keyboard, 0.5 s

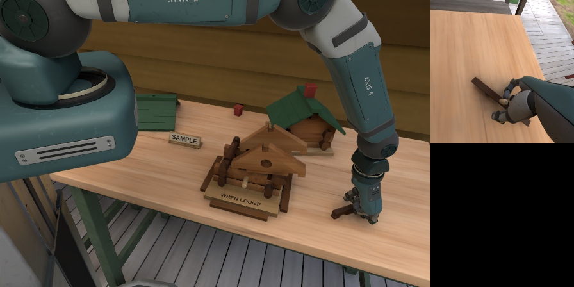R 379 537 502, -9 80 59, 32 58 -75, 5, tips 16 36 126, 23 70 99, 5 41 64. Base. Camera 1375, 1 57 82, 100 -2 0

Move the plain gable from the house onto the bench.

> d1 r42 s3 x5 thumb 0 4 -2
